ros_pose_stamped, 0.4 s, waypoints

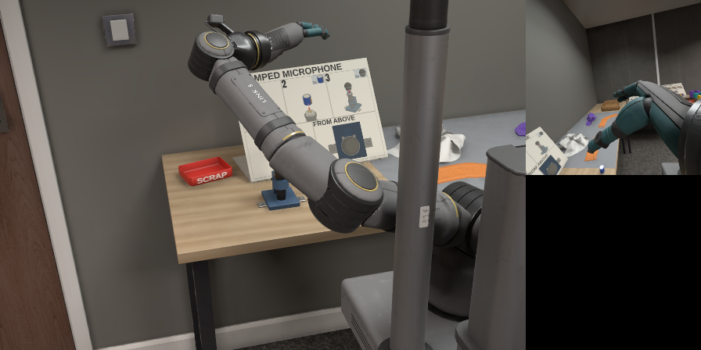R 339 217 460, 78 -47 -40, -30 -86 42, 81, tips 13 -10 103, 18 89 104, 3 90 105. Base. Camera -736 498 706, 89 -17 -42, -21 -98 -5
pose: {position: {x: 0.3390, y: 0.2168, z: 0.4601}, orientation: {x: 0.836, y: -0.027, z: 0.478, w: 0.268}}
gripper: {position: 0.0806}
thumb: {thumb_x: 0.0126, thumb_y: -0.0103, thumb_z: 0.1033}
index: {index_x: 0.0178, index_y: 0.0890, index_z: 0.1043}
middle: {middle_x: 0.0034, middle_y: 0.0896, middle_z: 0.1053}
base: {forward: 0.0000, left: 0.0000, turn_left: 0.000}

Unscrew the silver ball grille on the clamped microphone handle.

pose: {position: {x: 0.3396, y: 0.2167, z: 0.4601}, orientation: {x: 0.836, y: -0.027, z: 0.478, w: 0.267}}
base: {forward: 0.0897, left: 0.0580, turn_left: 0.001}
